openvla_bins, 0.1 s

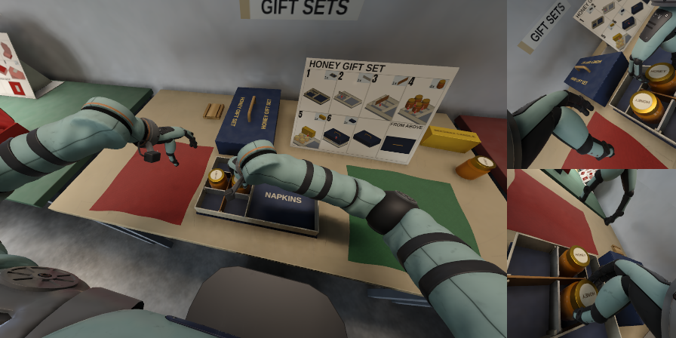R -44 30 517, 4 57 82, -54 -68 50, 45, tips 11 9 104, 18 66 105, 3 66 105. L -199 -45 492, 4 58 82, -47 73 -49, 63, tips 13 -1 105, 17 -78 106, 4 -77 105. Base. Camera 510, -4 -58 -82

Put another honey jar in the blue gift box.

128 128 128 128 128 128 144 127 127 128 128 129 127 128 130 128 128 128 128 128 128 128 201 128 128 128 128 128 128 128 128 128 128 128 128
